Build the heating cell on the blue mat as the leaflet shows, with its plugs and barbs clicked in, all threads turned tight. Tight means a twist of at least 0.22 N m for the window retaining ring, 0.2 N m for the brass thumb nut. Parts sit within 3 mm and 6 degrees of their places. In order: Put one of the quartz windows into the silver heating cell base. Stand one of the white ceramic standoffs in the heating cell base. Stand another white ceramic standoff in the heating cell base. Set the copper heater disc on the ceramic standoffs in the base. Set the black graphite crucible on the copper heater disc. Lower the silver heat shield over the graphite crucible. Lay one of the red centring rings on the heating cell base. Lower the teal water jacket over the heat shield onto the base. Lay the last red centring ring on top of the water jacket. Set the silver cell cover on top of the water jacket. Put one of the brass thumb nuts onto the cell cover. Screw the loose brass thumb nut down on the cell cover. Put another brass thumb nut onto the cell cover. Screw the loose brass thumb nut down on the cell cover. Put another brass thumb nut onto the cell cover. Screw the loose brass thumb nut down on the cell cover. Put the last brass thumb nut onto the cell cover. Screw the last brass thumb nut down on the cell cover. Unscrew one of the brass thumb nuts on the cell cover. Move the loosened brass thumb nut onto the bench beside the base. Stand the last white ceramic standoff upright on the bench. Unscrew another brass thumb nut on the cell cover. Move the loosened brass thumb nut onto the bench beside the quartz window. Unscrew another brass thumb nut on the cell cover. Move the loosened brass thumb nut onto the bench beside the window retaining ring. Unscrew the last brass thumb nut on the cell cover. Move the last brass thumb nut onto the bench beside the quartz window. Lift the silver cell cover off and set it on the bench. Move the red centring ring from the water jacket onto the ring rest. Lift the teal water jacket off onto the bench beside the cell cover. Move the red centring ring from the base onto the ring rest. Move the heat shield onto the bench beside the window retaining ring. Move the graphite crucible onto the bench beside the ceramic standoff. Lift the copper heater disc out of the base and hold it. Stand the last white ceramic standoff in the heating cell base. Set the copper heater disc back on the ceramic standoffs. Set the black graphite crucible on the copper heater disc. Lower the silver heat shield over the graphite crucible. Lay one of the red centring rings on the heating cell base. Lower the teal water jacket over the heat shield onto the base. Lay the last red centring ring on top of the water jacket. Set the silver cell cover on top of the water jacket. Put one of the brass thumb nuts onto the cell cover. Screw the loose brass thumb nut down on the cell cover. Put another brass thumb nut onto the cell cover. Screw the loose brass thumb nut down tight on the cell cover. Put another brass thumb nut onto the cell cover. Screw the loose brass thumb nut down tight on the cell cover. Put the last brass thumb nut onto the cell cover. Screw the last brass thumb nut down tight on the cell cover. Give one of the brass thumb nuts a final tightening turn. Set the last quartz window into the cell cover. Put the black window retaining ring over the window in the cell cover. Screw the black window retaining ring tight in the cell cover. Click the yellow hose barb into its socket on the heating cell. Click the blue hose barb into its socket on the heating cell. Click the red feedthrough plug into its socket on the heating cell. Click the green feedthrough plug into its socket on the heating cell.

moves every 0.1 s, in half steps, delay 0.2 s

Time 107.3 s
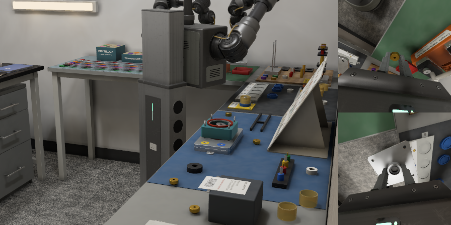C516 R589609880500600500596500471037e621517832 L561610928523597502490500599025e486532947

L503498499 B500500538
R501498498 B500500530
B500500523
B500500516
R503498499 L503500497 B500500508
